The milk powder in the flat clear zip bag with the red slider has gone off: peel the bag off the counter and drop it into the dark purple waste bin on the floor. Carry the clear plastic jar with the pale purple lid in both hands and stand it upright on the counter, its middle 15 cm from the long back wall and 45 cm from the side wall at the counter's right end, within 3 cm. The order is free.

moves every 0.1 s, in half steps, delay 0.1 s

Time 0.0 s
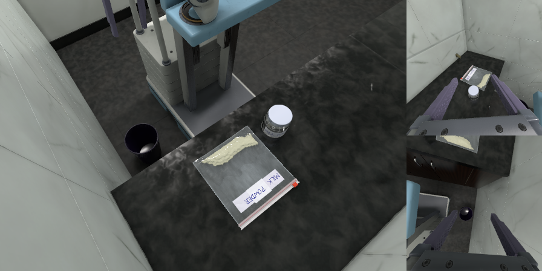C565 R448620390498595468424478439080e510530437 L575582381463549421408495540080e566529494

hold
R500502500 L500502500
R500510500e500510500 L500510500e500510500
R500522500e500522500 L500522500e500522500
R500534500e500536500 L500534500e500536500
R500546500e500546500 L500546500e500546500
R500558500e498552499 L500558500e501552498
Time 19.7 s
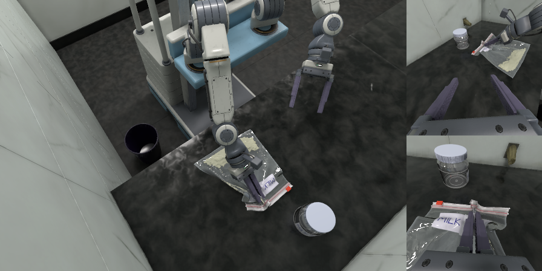C565 R543690283546564438420500441004e504605380 L581664349480559421403501525078e578591460

hold
hold
R499490502
R499472502
R495442507
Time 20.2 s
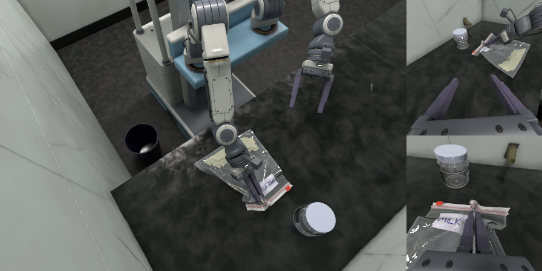C565 R543689283546564438420500441004e504605380 L581664349480559421403501525078e578591460

R492414510
R483390521
R478378530
R474386535
R474406535
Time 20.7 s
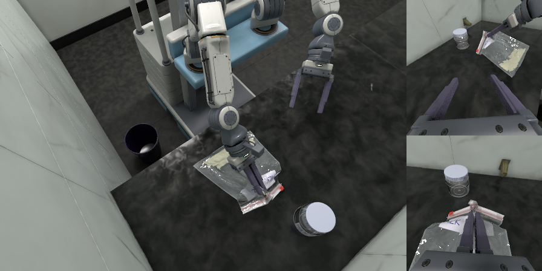C565 R541671286546564438420500441004e502599389 L581664349480559421403501525078e578591460

R482438525
hold
hold
hold
hold
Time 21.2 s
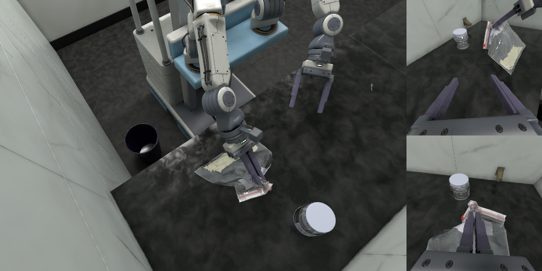C565 R538662290546565439420500441004e500594397 L581664349480559421403501525078e578591460

hold
hold
hold
hold
hold
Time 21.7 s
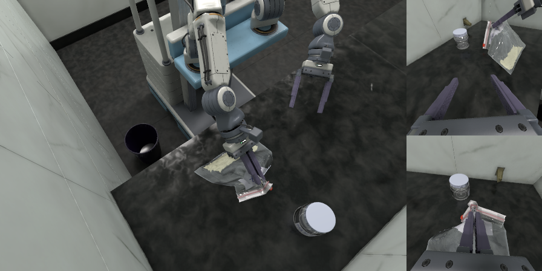C565 R538662290546564439420500441004e500594397 L581664349480559421403501525078e578591460

hold
hold
hold
hold
hold
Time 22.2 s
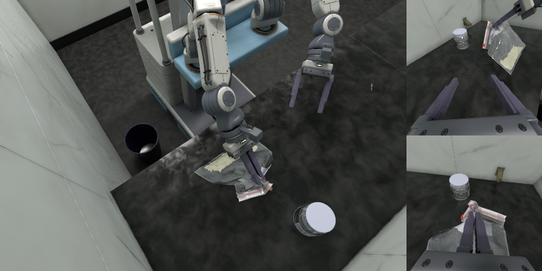C565 R538662290546564439420500441004e500594397 L581664349480559421403501525078e578591460

R491480507
R479456515500502500500
R461422530498504499500
R443400542500508500500
R428390553500512500500
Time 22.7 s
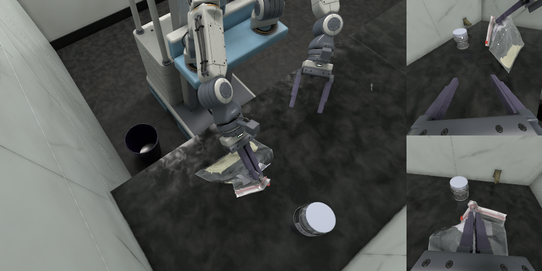C565 R534655293545564438419500441004e499593401 L581664348480559421403501525078e578591460

R414390561502516501500
R401400562502520501500
R387414563502522501500
R372432558502524501500
R360450551504524500500
